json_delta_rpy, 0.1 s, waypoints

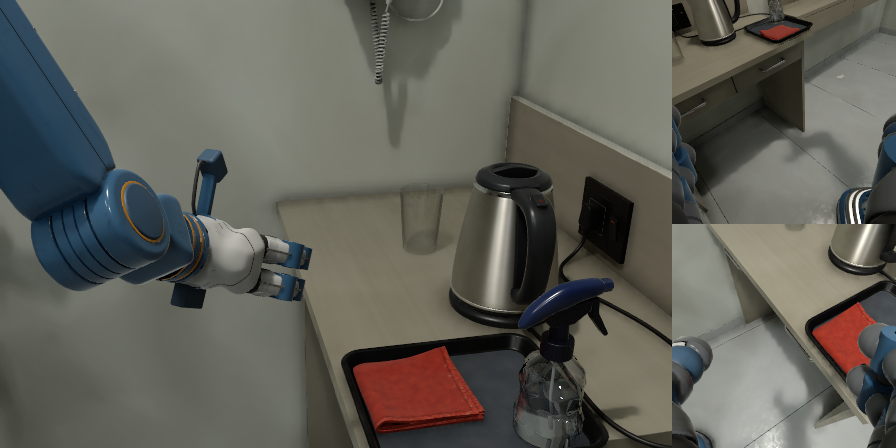R 350 -527 957, 85 17 -50, 18 -98 -3, 85, tips 0 -55 116, 15 53 117, -15 53 117. L 436 94 963, 7 -96 -25, -100 -6 -4, 115, tips 0 72 116, 15 -71 117, -15 -71 117. Camera -122 -954 1261, 77 51 -39, 55 -83 -1

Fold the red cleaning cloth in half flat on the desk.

{"right": {"position": {"x": 38.8, "y": -22.2, "z": -20.0}, "rotation": {"roll": -2.0, "pitch": 2.5, "yaw": -8.5}, "grip": 0.51, "thumb": {"thumb_x": 0.0, "thumb_y": 14.2, "thumb_z": 0.2}, "index": {"index_x": 0.0, "index_y": -15.1, "index_z": 0.2}, "middle": {"middle_x": 0.0, "middle_y": -15.1, "middle_z": 0.2}}, "left": {"position": {"x": -0.2, "y": -0.1, "z": 0.3}}}
